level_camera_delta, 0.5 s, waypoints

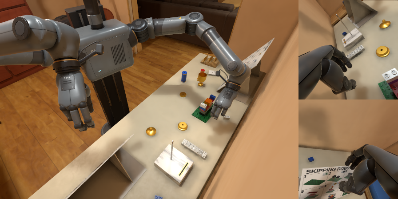R -199 347 289, 1 100 -1, 18 -1 -98, 44, tips 17 17 123, 26 77 124, 6 77 125, -13 40 66. L 302 617 506, -3 100 -3, 62 4 79, 31, tips 16 -23 123, 26 -71 124, 6 -70 125, -13 -40 67. Base. Camera 1512, -4 70 71, 100 6 0

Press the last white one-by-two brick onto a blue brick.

R500500500t500500500i500500500m500500500r500501499 L606565558500445500499t500500500i500500500m500500500r500500500 B500500500
